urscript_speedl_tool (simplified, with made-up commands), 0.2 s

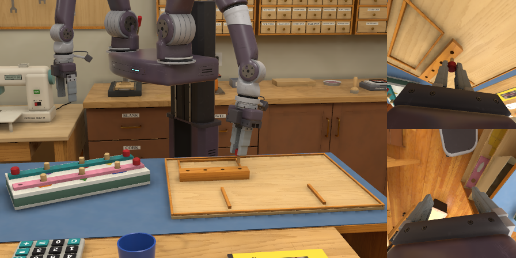R -460 334 1634, 0 100 0, 59 0 -80, 94. L 128 408 1230, -15 98 -13, 61 -1 -79, 21. Base. Camera 501, 0 27 96, 100 0 0

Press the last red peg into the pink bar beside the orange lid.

right: speedl(in_tool([0.002, -0.001, 0.000, 0.00, 0.00, 0.00]), a=5)
right: rq_move(0)
left: speedl(in_tool([-0.190, 0.015, -0.058, 0.02, 0.00, -0.08]), a=5)
left: rq_move(254)
set_base([0.000, 0.000, 0.00])
